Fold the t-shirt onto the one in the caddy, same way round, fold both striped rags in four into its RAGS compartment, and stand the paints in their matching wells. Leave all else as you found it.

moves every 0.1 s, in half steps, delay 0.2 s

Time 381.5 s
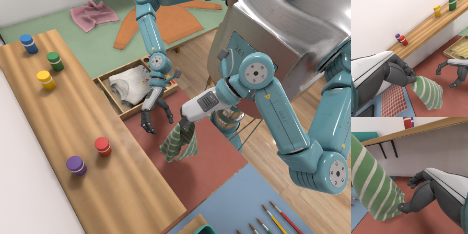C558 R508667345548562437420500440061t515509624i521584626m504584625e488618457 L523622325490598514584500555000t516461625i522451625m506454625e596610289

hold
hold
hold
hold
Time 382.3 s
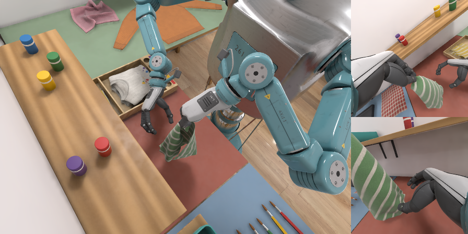C558 R508667345548562437420500440061t515509624i521584626m504584625e488618457 L523622325490598514584500555000t516461625i522451625m506454625e596610289

hold
hold
hold
hold
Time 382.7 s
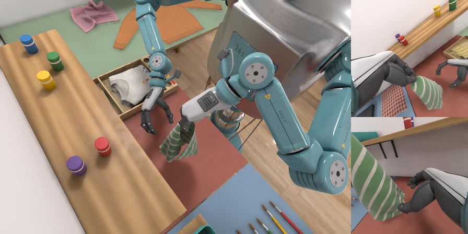C558 R508667345548562437420500440061t515509624i521584626m504584625e488618457 L523622325490598514584500555000t516461625i522451625m506454625e596610289

hold
hold
hold
hold
hold
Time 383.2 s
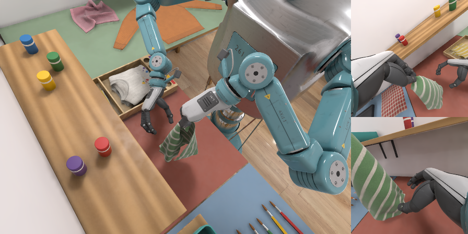C558 R508667345548562437420500440061t515509624i521584626m504584625e488618457 L523622325490598514584500555000t516461625i522451625m506454625e596610289

hold
hold
hold
L500500500500504500500
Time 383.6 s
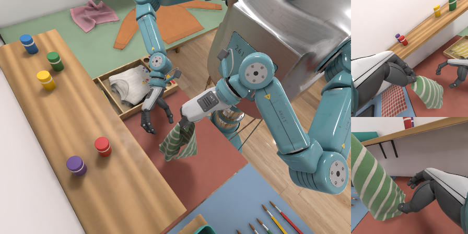C558 R508667345548562437420500440061t515509624i521584626m504584625e488618457 L523622325490598514584500555000t516461625i522451625m506454625e596610289

L502500500498508500500
L502500500496512500500
L502500502494516502500
L504498504492520502500
L504500502492522502500
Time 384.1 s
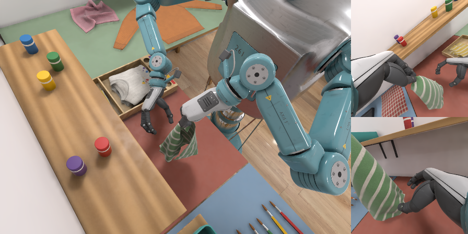C558 R508667345548562437420500440061t515509624i521584626m504584625e488618457 L523622325491599514586501550000t516461625i522451625m506454625e597610288

L504500502492522502500
L504500502492522500500
L504498502492522500500
L504498502494522502500
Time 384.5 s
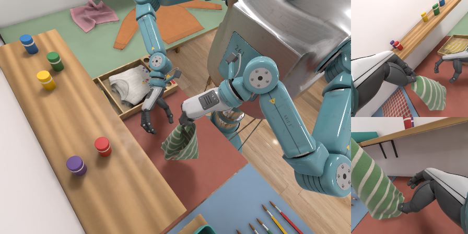C558 R508667345548562437420500440061t515509624i521584626m504584625e488618457 L524622326491599509593505536000t515461625i522451625m506454625e600610287

L504500502494524502500
L504500502492524502500
L504500502492522502500
L504500502492522502500
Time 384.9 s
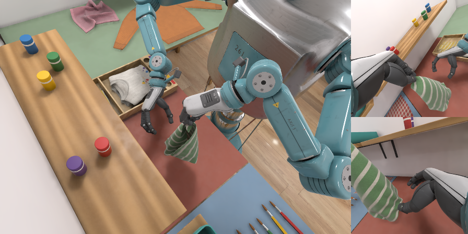C558 R508667345548562437420500440061t515509624i521584626m504584625e488618457 L525622326491599505598508519000t515461624i522451625m506454625e602610286

L504500504492522500500
L504500502492522500500
L504500502494522502500
L504500502494524502500e514494494
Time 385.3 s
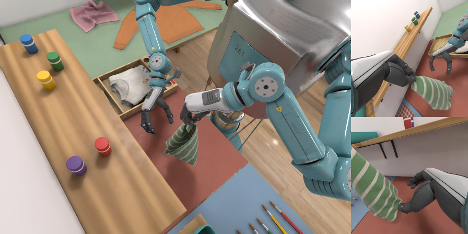C558 R508667345548562437420500440061t515509624i521584626m504584625e488618457 L526622326491600501600509502000t515461624i522451625m506454625e604610285

L504500502492524502500
L504500502492522502500
L504500502492522500500
L504500502492522500500
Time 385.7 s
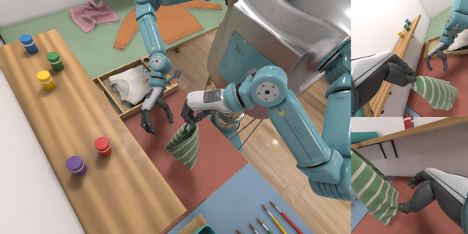C558 R508667345547562437420500440061t515509624i521584626m504584625e488618457 L527622327489599497598510485000t515461624i522451625m506454625e607609284

L504500502492522502500
L504500502494522502500
L504500502494524502500
L504500502492524502500
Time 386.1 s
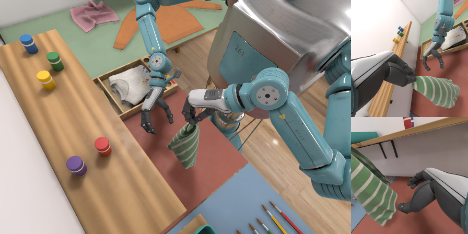C558 R508667345548562437420500440061t515509624i521584626m504584625e488618457 L528622327487599493594510468000t515461624i522451625m506454625e608609284

L506500502492522500500
L506500502492522500500
L504500502492522502500
L504500502492522502500
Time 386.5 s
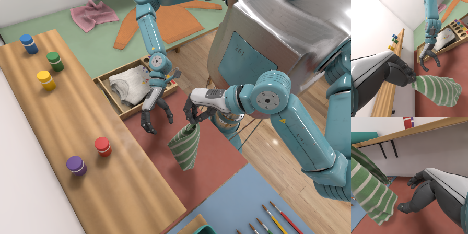C558 R508667345548562437420500440061t515509624i521584626m504584625e488618457 L529622327485598490587509452000t515460624i522452625m506454625e609609283

L504500502492522502500
L504500502492524502500
L506500502492524500500
L506500502492522500500
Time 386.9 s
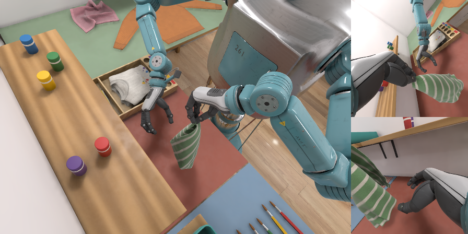C558 R508667345548562437420500440061t515509624i521584626m504584625e488618457 L529622328481597487578507438000t515460624i522452625m506454625e609609283

L504500502492522502500
L504500502494522502500
L504500502494520500500
L504500502494518500500
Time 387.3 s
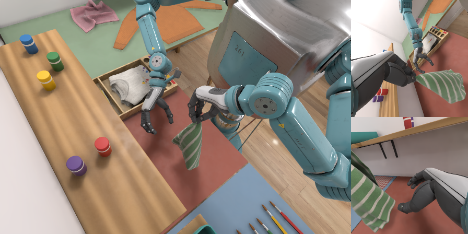C558 R508667345548562437420500440061t515509624i521584626m504584625e488618457 L530622328478596484566503425000t515460624i522452625m506454625e609608283

L502500502494516500500
L502500500496510500500
L502502500498506500500
hold
